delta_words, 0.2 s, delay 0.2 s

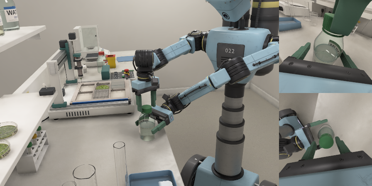R 8 456 1011, 0 100 -1, -79 -1 -61, 64. L 0 550 1002, -74 25 -62, -65 0 76, 96. Camera 1459, -2 36 93, 100 5 0

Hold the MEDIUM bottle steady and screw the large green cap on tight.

R right 2 up 32 away 2 L right 27 up 9 away 23
